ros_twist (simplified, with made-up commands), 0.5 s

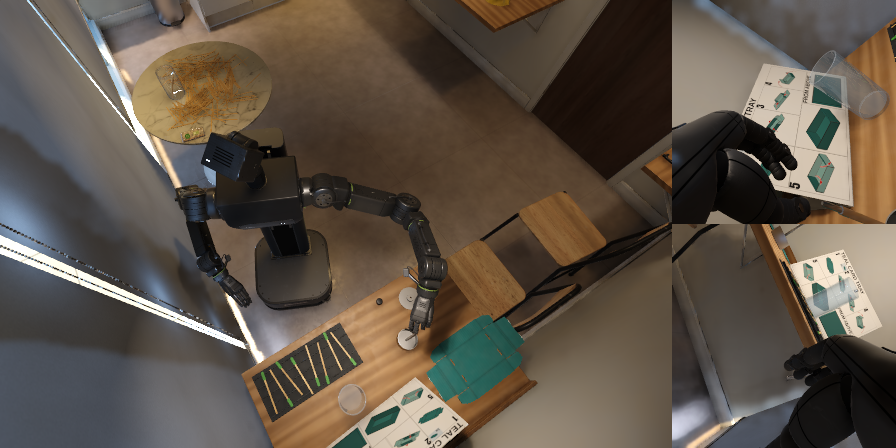R 301 -170 797, 45 4 -89, 56 77 32, 81, tips 13 -10 103, 18 89 104, 3 90 105, -11 90 102, -24 88 86. L 534 454 1076, 34 7 -94, -81 53 -26, 24, tips 13 -21 105, 20 -57 105, 5 -57 105, -8 -34 56, -18 -33 50. Base. Camera 676 181 2205, -42 5 -91, 13 99 0

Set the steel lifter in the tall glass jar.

right_twist: {linear: {x: 0.000, y: 0.000, z: 0.000}, angular: {x: 0.00, y: 0.00, z: 0.00}}
right_gripper: {position: 0.081}
right_thumb: {thumb_x: 0.000, thumb_y: 0.000, thumb_z: 0.000}
right_index: {index_x: 0.000, index_y: 0.000, index_z: 0.000}
right_middle: {middle_x: 0.000, middle_y: 0.000, middle_z: 0.000}
right_ring: {ring_x: 0.000, ring_y: 0.000, ring_z: 0.000}
right_little: {little_x: 0.000, little_y: 0.000, little_z: 0.000}
left_twist: {linear: {x: 0.000, y: 0.004, z: -0.003}, angular: {x: 0.02, y: 0.00, z: -0.01}}
left_gripper: {position: 0.024}
left_thumb: {thumb_x: 0.000, thumb_y: 0.000, thumb_z: 0.000}
left_index: {index_x: 0.000, index_y: 0.000, index_z: 0.000}
left_middle: {middle_x: 0.000, middle_y: 0.000, middle_z: 0.000}
left_ring: {ring_x: 0.000, ring_y: 0.000, ring_z: 0.000}
left_little: {little_x: 0.000, little_y: 0.000, little_z: 0.000}
cmd_vel: {linear: {x: 0.000, y: 0.000}, angular: {z: 0.000}}
